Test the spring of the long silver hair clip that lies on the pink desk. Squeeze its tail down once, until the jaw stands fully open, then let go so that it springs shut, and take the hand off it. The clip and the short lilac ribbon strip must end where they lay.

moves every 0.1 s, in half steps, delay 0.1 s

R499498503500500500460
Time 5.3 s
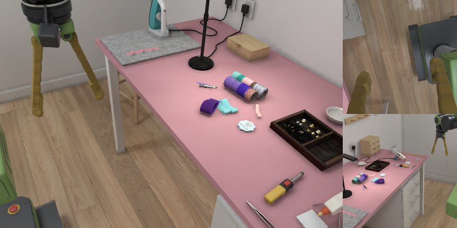C539 R455583362500600500413501450096e327460378

R508502516500502500460
R522508537500504500460
R535514558500508500500
R548518574500510500460
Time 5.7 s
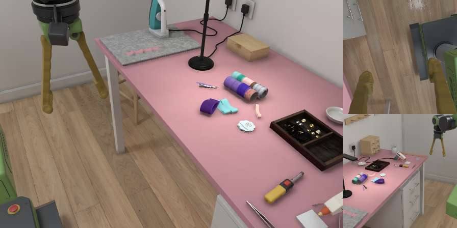C539 R457584365500600500412500452089e329460377

R553522583500510500460
R554522587502512499460
R553522585502512499460
R553522585502510499460
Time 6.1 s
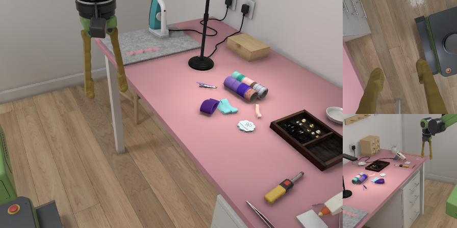C539 R470589385500600499408500460050e344458376

R555522584502510499460
R553524585502512499464
R556526586504512499500
R553524583504512499500
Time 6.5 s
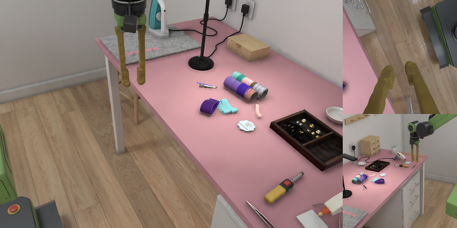C539 R482595404500600499405500468014e362459380

R553524583503512501500
R553524583503510501500
R553524583502510499500
R553526583501512497500
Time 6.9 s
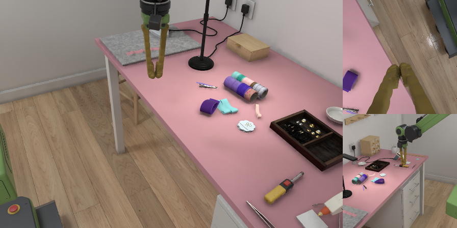C539 R494601422500600500403500476000e379463387

R555528582502512499500
R552526581502510499500
R552526581502510499500
R553528583502512499500
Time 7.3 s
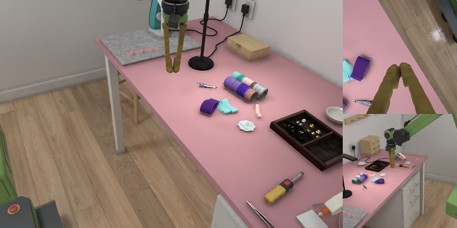C539 R506607440500600499401500485000e394470396

R553530583502512499500
R552530581502510499500
R552530581499510498500
R553530583499512498500
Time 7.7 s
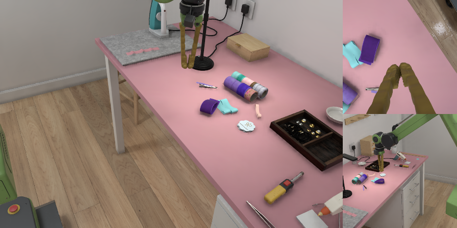C539 R518614458500600500400500493000e408479407

R550530582502512499500
R551534579502510499500
R550534576501510497500
R542530570501510497500
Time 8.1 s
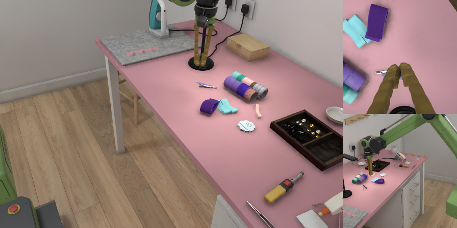C539 R530621476499600499400499502000e420491418

R535522556502508499500
R527518541502506499500
R516512526
hold
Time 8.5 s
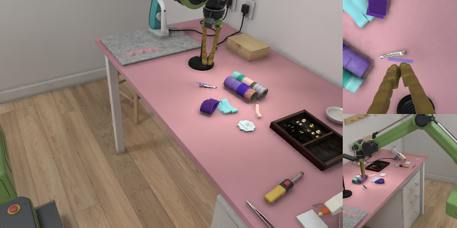C539 R537626487499600499400499508000e427502425

hold
hold
hold
hold
R498498505
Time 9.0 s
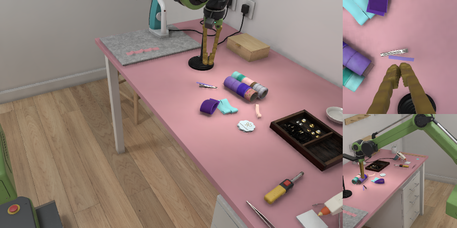C539 R537626488500600500400500508000e428502426

hold
hold
hold
R482532491500502500500
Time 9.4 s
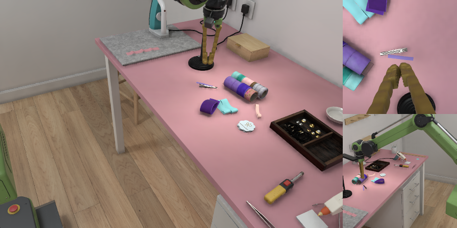C539 R537626488500600500400500508000e428502426

R467568484500504500500
R470582487500504500500
R480578492500504500500
R490546497
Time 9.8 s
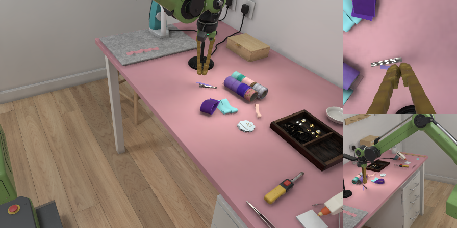C539 R532639486500600500400500510000e429504427

R496512499
hold
hold
R499500503
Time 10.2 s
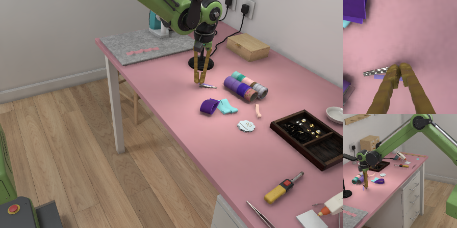C539 R531645485500600500401500511000e430506428

R499508503
R498518501
R498520501
R498518501
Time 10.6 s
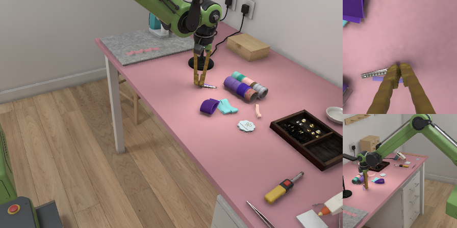C539 R530647485500600500401500511000e431507428

R498516501
R498508501
hold
hold
hold
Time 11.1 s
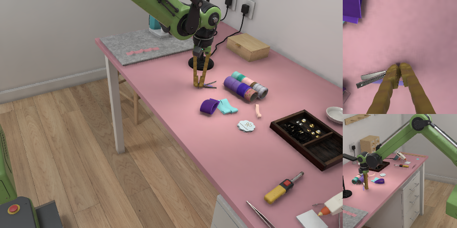C539 R530649485500600500401500511000e431508428

R499490503
R499476503
R498458501
R499440503500500500540
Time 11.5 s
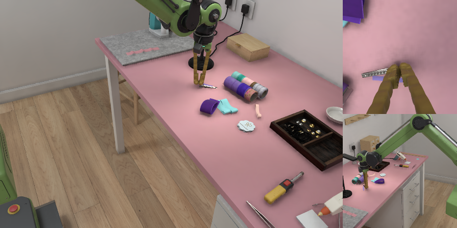C539 R530645485500600500401500511000e430507428

R499426503500500500540
R499424503500500500540
R498426501500500500540
R498432501500500500540
